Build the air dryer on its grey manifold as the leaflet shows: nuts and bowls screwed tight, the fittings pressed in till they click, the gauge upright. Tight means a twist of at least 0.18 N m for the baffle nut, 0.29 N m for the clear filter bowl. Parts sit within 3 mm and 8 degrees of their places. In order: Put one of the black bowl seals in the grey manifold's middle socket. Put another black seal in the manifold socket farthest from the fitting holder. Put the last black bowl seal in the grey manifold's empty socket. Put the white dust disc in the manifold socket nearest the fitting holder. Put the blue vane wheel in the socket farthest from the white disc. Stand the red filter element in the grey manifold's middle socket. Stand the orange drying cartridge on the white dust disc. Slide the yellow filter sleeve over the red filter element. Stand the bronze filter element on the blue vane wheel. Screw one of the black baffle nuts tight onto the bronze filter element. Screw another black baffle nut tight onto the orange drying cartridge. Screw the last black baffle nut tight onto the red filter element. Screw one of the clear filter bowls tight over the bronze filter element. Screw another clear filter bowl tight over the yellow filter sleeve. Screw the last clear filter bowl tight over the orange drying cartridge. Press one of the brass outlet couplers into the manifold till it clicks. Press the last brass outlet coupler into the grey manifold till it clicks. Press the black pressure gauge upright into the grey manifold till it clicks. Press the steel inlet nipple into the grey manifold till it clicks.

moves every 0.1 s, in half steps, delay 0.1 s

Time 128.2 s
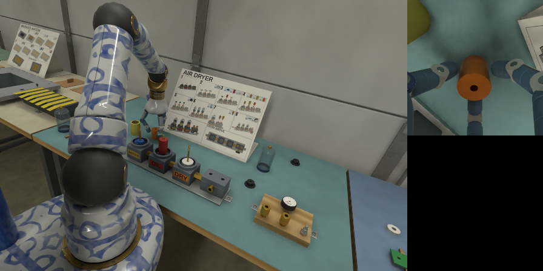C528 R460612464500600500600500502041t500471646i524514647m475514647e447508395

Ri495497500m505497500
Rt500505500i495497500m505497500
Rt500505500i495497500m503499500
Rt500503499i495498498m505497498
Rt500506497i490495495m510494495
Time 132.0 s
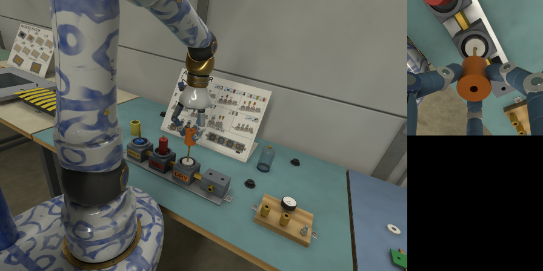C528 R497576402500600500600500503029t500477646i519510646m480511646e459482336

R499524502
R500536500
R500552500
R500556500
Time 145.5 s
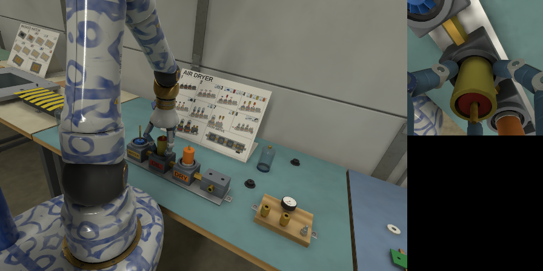C528 R475599414500600500600500503044t500471647i526515647m474515647e456484354

R498498491
R493498494
R488500499
R488500505
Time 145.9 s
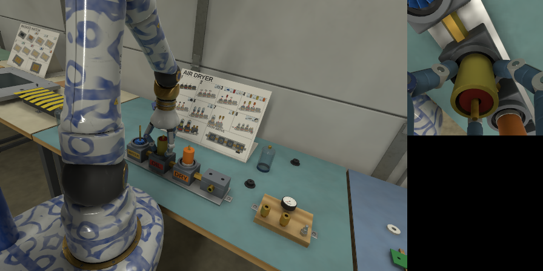C528 R475599412500600500600500503044t500470647i526515647m474515647e456484353

R493500509
R499500510
R504500509
R509500507
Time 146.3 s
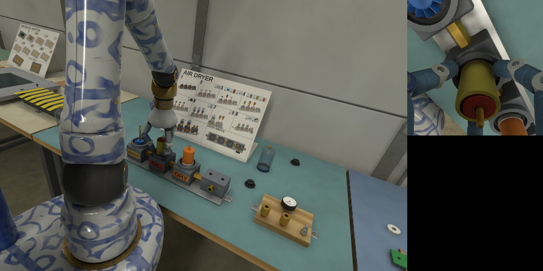C528 R474599414500600500600500503044t500470647i526515647m474515647e456484354

R510498501
R508498494
R505500491
R500500494
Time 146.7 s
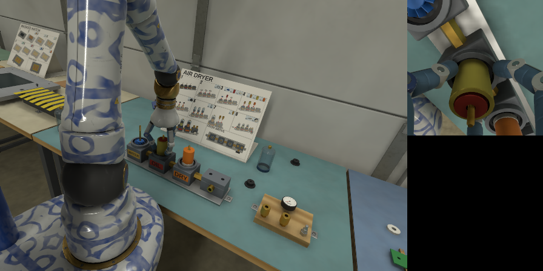C528 R475599414500600500600500503044t500470647i526515647m474515647e456484354

R497500497
R496500499
R498500501
hold
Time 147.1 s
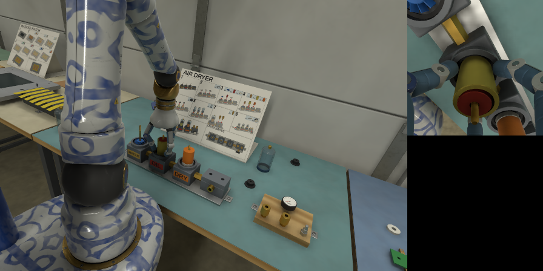C528 R475599413500600500600500503044t500470647i526515647m474515647e456484354

hold
hold
R500474500t500499500m499501500
R500448500
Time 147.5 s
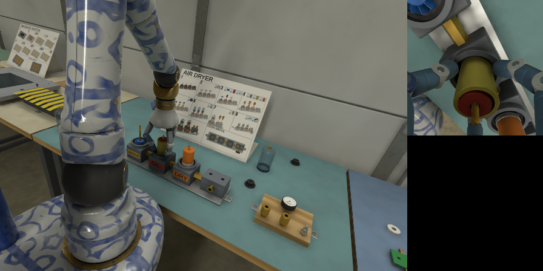C528 R475598413500600500600500503044t500470647i526515647m474515647e456484354

R501430498
R498424501
R485434510i501500500
R469448522
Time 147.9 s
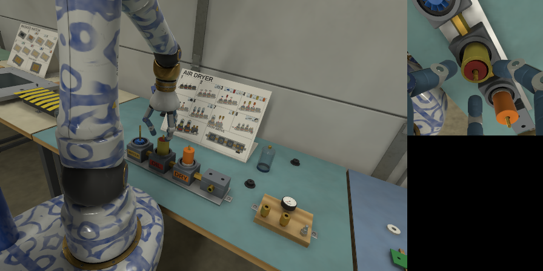C528 R474583414500600501600500502045t500470647i526515647m473516647e457482344

R449466542
R431480553
R423494561
R420504563
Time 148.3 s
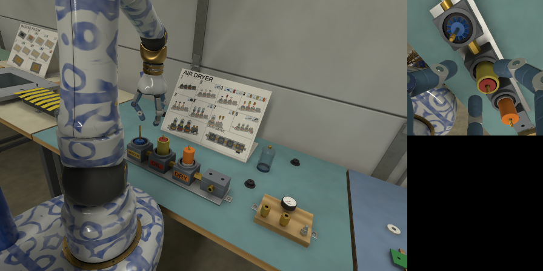C528 R462576423500600500600500502046t500470647i527515647m473516647e455482347

R420512565e469514560
R420516565
R421522565
R424530564
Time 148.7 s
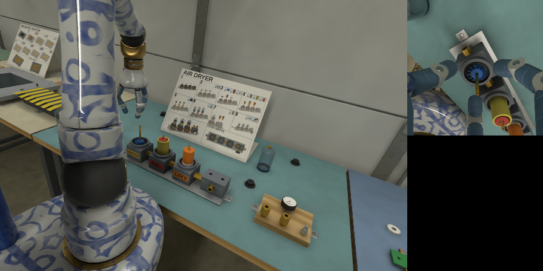C528 R444579437501600499600499502046t500470647i527515647m473516647e448486360

R424538562
R429546559
R438554551
R448558544
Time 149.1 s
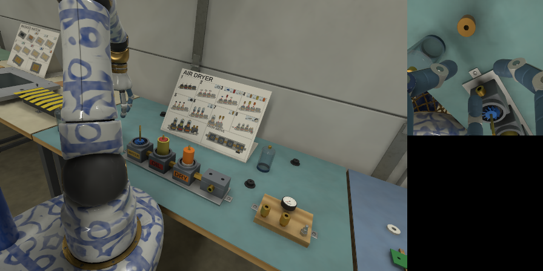C528 R427588451501600499600499502046t500470647i527515647m473516647e440493375

R467554528
R484544512
R495524505
hold
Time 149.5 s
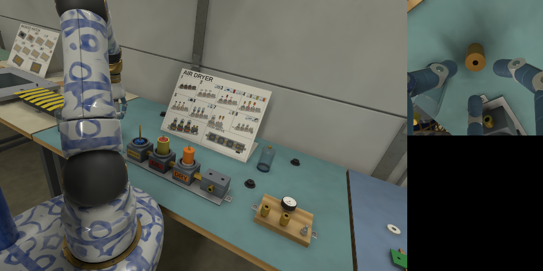C528 R421598456500600500600500502046t500470647i527515647m473516647e435500384

hold
hold
hold
R502518499
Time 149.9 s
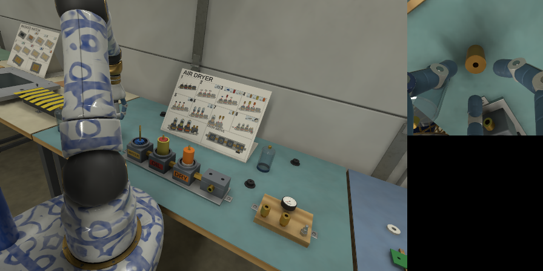C528 R421599456500600500600500503046t500470647i527515647m473516647e435500384

R504536499
R502544501
R500542500
R500536500
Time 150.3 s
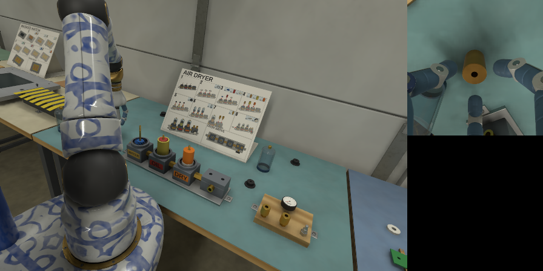C528 R421606456500600500600500503046t500470647i527515647m473516647e434502386

R502530499
R501516498
R500506500
hold
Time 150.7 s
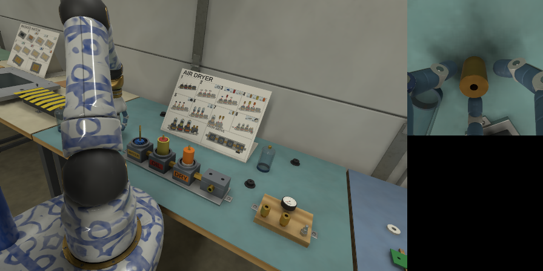C528 R421612456500600500600500503046t500470647i527515647m473516647e433504388

hold
R500498500t500504500i497499500m503498500
Rt500506500i495497500m505497500
hold
Rt500506500i495497500m505497500
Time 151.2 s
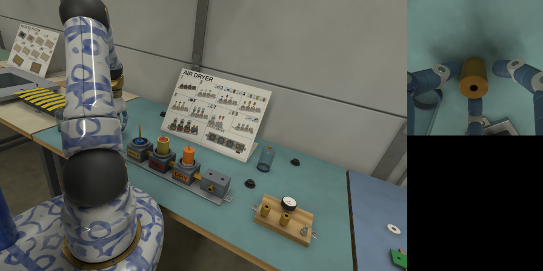C528 R421612456500600500600500503041t500473647i525514647m475515647e433504388

Rt500506500i495497500m505497500
Rt500506500i495497500m505497500
Rt500506500i495497500m505497500
Rt500501500i495497500m502499500
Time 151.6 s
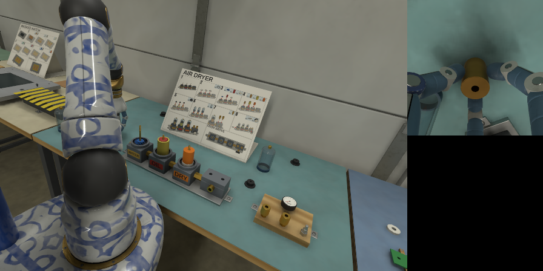C528 R421612456500600500600500503028t500479647i520511647m480511647e433504388

Rt500504498i496498498m504498498
Rt500508496i491495495m509495495
Rt500511495i487493493m513492493
Rt500509496i490494495m510494495
hold
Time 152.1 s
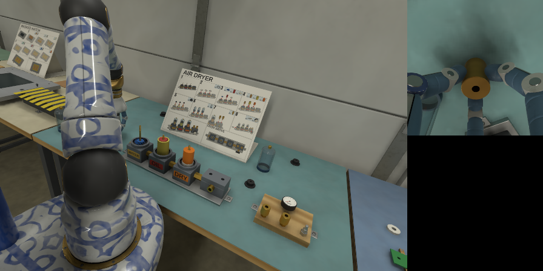C528 R421612456500600500600500503024t500481647i518510647m482511646e433504388

hold
R501482498
R503464497
R511448489
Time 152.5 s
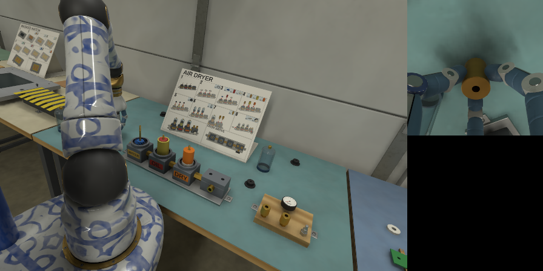C528 R421609456500600500600500503024t500481647i518510647m482511646e434504388

R521438479
R536432467
R548432455t500510496i488493494m512493495
R552434448t500511495i487492493m513492494
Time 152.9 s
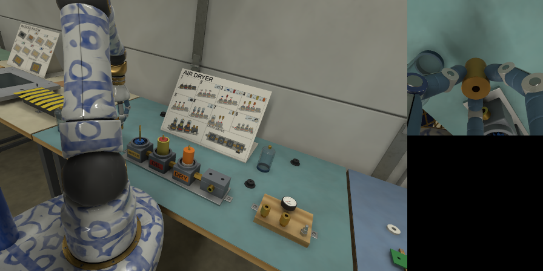C528 R428596450500600501600500503024t500481647i518510647m482511646e438497380

R554438447i486492493m513491493
R557438445
R557438445
R557442445
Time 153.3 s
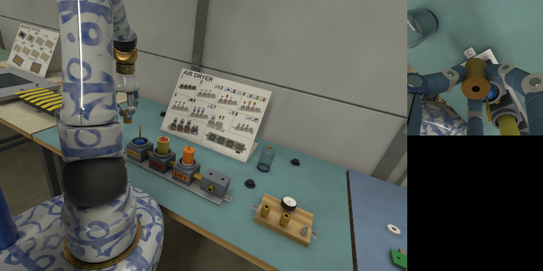C528 R440582438500600501600500503023t500482646i517510647m482510646e446488365

R554450449
R545464457
R539480463
R525502478
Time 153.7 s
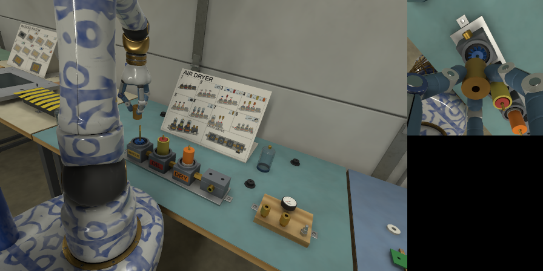C528 R451572428500600501600500503023t500482647i517510647m482510646e452483351

R513518489
R505514495
hold
hold
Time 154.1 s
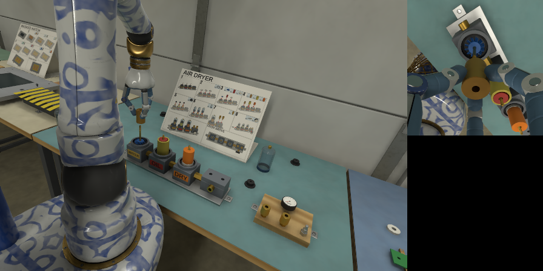C528 R453574426500600500600500503023t500482647i517510647m482510646e453483349

R500500500
hold
R498506501
R496512501
R496516501
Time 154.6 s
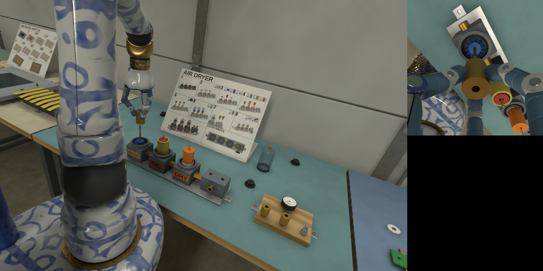C528 R453575426500600500600500503023t500482647i517510647m482510646e453483350

R498518499
R500524500
R502532501
R500544500
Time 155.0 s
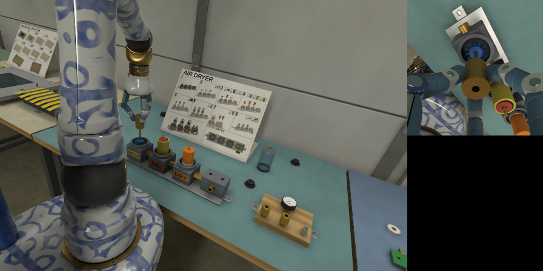C528 R453581426500600500600500503023t500482647i517510647m482510646e452483351

R500552500
R500548500
R500536500
R500520500
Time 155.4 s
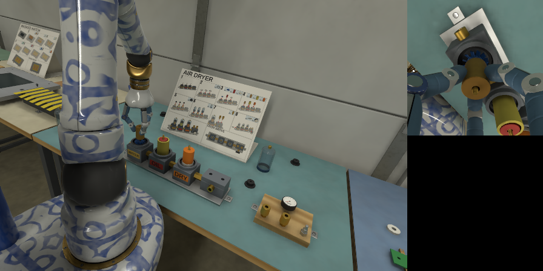C528 R453591426500600500600500502023t500482646i517510647m482510646e451485357

hold
Ri487491492m514492493
hold
Rt500508497i490493495m510494496
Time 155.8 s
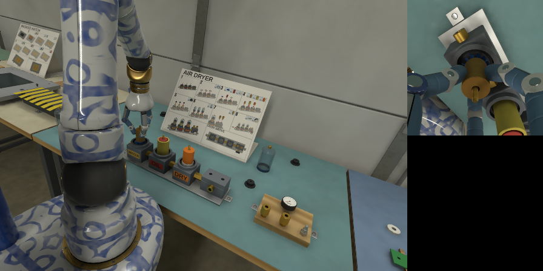C528 R453593426500600500600500503023t500481647i517510646m482510646e451485358

Rt500503499i496498499m503498499
Rt500499500i500501500m499500500
Rt500499500i501501500m499500500
Rt500498500i501501500m498501500
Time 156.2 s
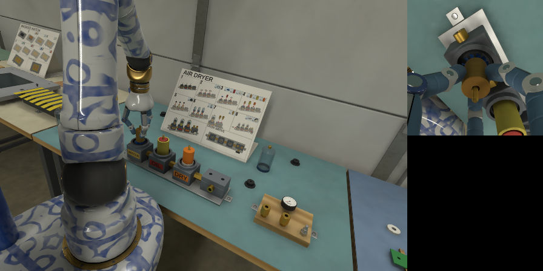C528 R453593426500600500600500503026t500480647i519511647m481511647e451485358

Rt500498500i502501500
Rt500494500i505503500m495503500
Rt500491500i507504500m493504500
Rm495503500
hold
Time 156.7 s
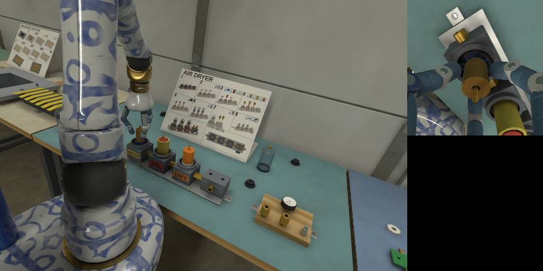C528 R453593426500600500600500503040t500472647i524514647m475514647e451485358

hold
hold
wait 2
R500484500
R500468500
